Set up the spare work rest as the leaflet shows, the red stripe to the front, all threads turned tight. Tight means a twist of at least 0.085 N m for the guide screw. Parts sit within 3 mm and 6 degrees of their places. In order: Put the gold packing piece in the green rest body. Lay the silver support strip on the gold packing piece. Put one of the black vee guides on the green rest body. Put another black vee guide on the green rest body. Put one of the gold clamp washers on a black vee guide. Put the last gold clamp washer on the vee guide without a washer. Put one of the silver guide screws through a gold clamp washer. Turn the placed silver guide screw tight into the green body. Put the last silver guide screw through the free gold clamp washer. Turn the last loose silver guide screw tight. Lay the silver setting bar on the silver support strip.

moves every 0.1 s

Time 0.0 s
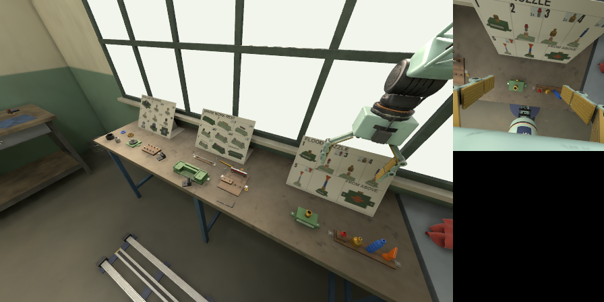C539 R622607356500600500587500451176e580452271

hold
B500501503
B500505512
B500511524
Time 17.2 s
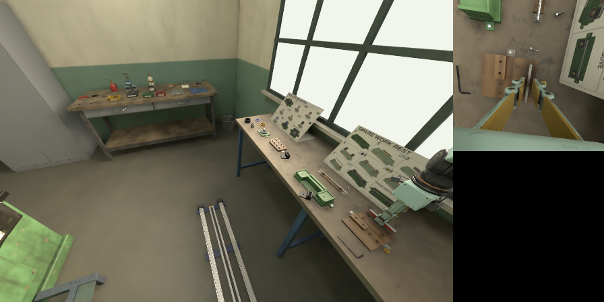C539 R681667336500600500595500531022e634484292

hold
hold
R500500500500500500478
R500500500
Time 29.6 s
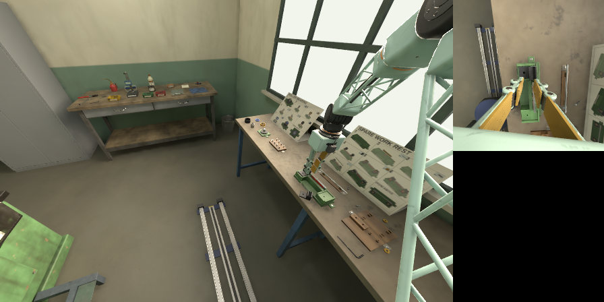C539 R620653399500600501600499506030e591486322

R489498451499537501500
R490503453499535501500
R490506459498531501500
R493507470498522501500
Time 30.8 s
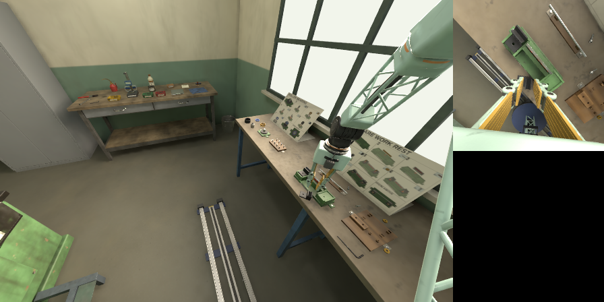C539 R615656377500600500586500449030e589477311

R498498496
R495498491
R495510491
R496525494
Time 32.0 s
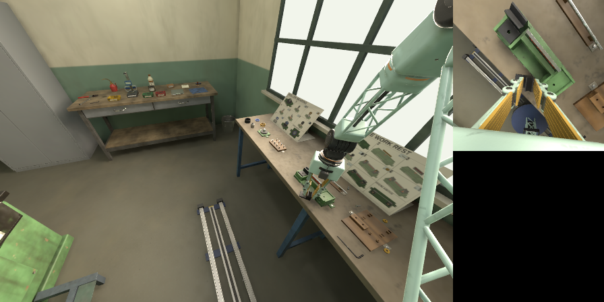C539 R613669373500600500586500448030e592483318

hold
R500500500500500500470
hold
hold
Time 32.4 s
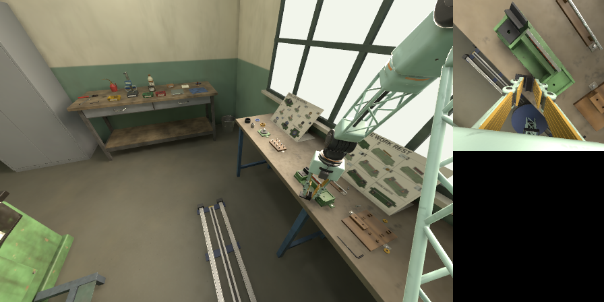C539 R613669373500600500586500448025e592483318

hold
hold
hold
hold
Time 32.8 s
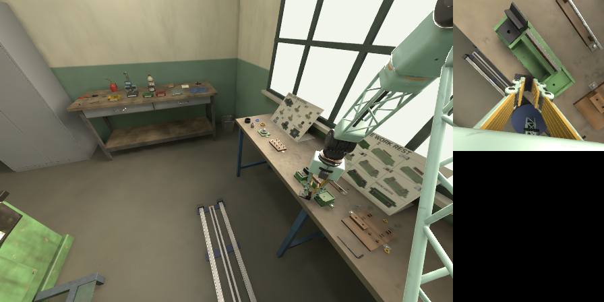C539 R613669373500600500586500448021e592483318

hold
R500486500
R501471500500499500500
R503457498500495500500
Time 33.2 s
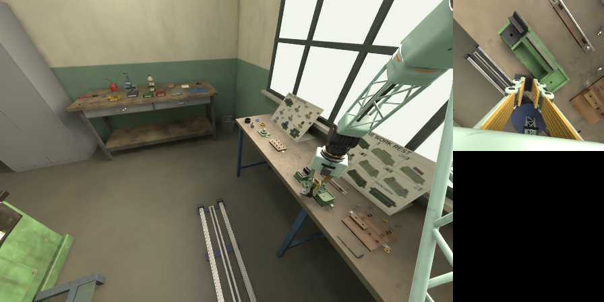C539 R613661373500600500586500450021e590479314

R508451499500491500500
R515447497499484501500
R521449497499478501500
R526462496499474500500
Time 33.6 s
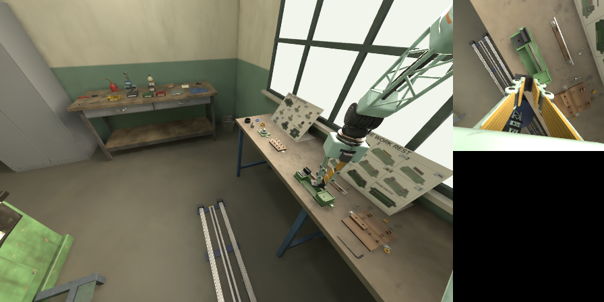C539 R620639372499600500597501475021e588468300

R527478496500472500500
R528500496500471499500
R527517496500472499500
R521531497500477499500
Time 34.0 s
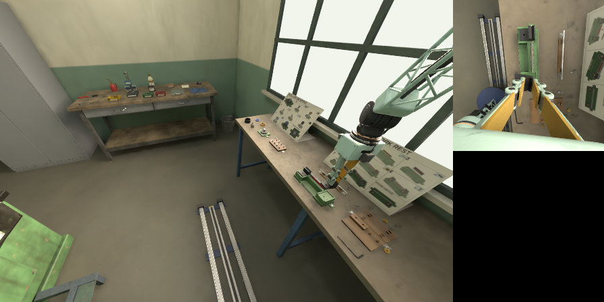C539 R632641370499600500598501518021e595469298

R516537497500483499500
R509532498500490499500
R505521499501495499500
R502509500
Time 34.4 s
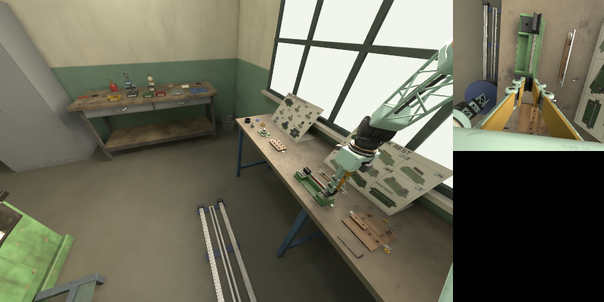C539 R636653369499600500595501531021e601476305

R500502500500499499500
hold
hold
hold
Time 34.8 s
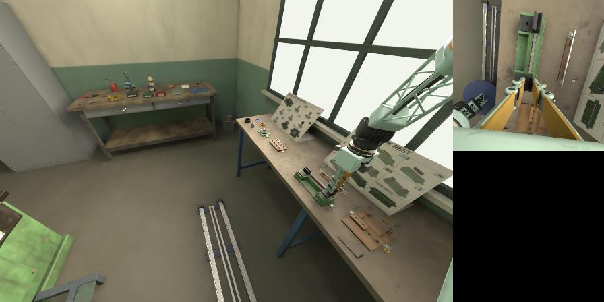C539 R635654369500600500595500532021e601476306

hold
hold
hold
hold
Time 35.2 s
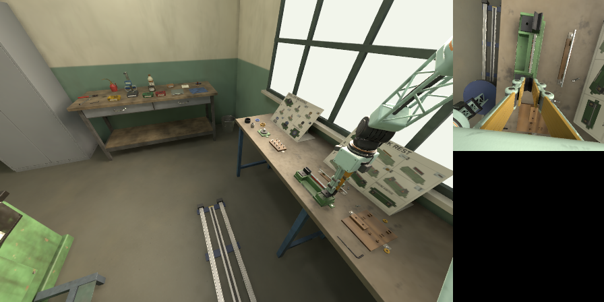C539 R635654370500600500595500532021e601476306

hold
R500505499
R500512499
R501514500
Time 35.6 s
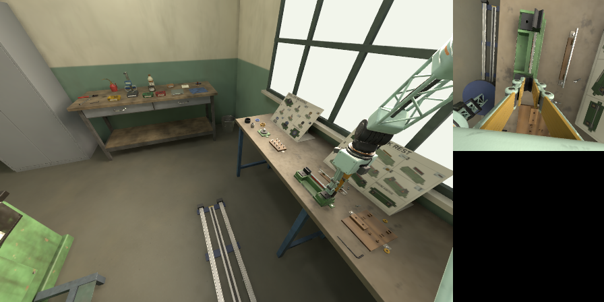C539 R635657369500600500595500532021e602478307

R500510500
R500505500
hold
hold
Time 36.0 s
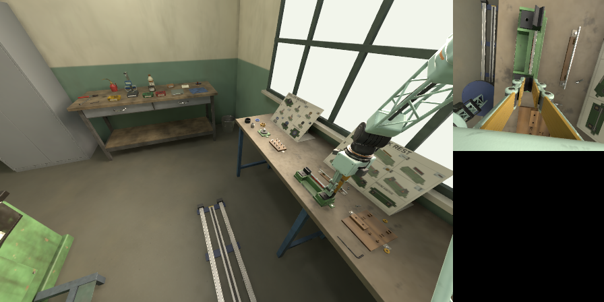C539 R635659369500600500595500531021e603479309

R500501500500500500512
hold
hold
hold
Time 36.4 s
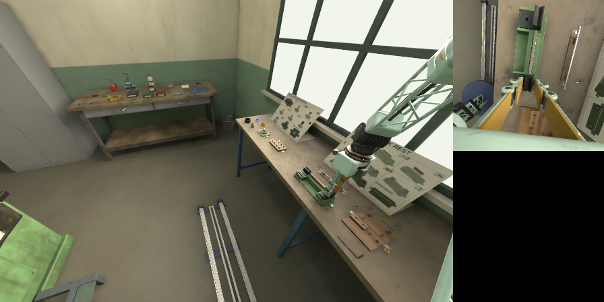C539 R635659369500600500595500531033e603479309

hold
hold
R500491500
R503483498500502500496
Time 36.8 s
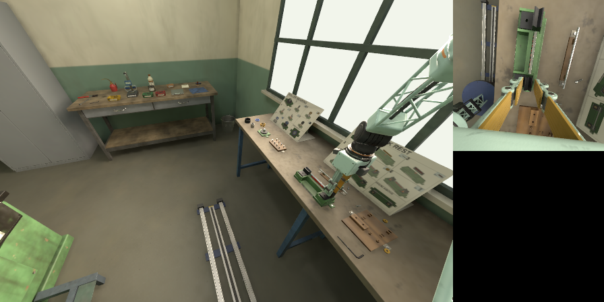C539 R636657369500600500595500531033e602479308

R517481491500513500500
R534487483500526500500
R548493476500536501500
R556497472500543500500
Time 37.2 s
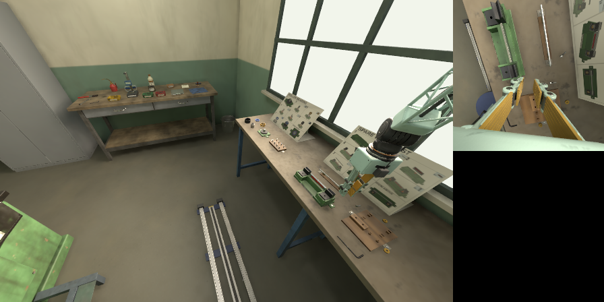C539 R648652363500600500600500497029e608476301

R560502470499546500500
R559506469499546499500
R558511470499544499500
R556514472499543498500
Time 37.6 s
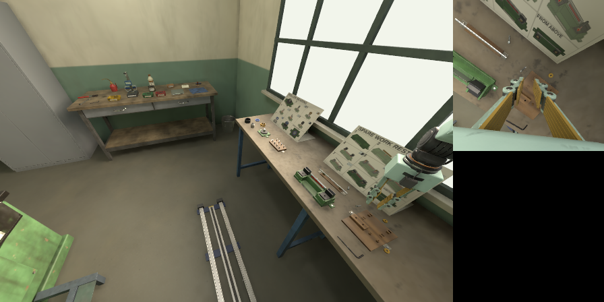C539 R677655348498600501569502427029e624479293

R549516476499537498500
R539516481499530498500
R528515486499521498500
R518511491499513497500
